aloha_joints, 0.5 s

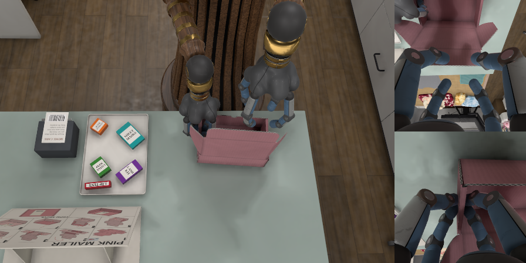R joints -8 -6 -8 91 -3 -70 -27, 543 -113 905, 27 4 -96, 70 68 22, 10, tips 0 -15 177, 15 3 177, 2 15 177, -13 -3 176. L joints -41 11 20 112 -9 -107 -30, 613 41 1187, 28 -1 -96, -65 73 -19, 60, tips 0 40 179, 40 0 179, 0 -40 179, -40 0 179. Torso joints 723. Base. Camera 1035 -171 2040, -40 4 -92, 2 100 4
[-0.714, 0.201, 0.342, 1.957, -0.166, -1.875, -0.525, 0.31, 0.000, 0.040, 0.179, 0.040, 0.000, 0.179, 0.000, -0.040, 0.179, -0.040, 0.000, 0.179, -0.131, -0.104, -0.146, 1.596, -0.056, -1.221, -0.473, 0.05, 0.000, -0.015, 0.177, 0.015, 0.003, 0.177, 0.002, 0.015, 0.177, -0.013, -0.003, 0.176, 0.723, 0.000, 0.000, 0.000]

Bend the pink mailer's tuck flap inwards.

[-0.615, 0.375, 0.356, 1.550, -0.166, -1.756, -0.619, 0.31, 0.000, 0.040, 0.179, 0.040, 0.001, 0.179, 0.000, -0.040, 0.179, -0.040, 0.000, 0.179, -0.131, -0.106, -0.146, 1.596, -0.055, -1.218, -0.474, 0.00, 0.001, 0.002, 0.166, -0.013, -0.006, 0.157, -0.002, -0.010, 0.160, 0.008, 0.006, 0.162, 0.723, 0.000, 0.000, 0.000]
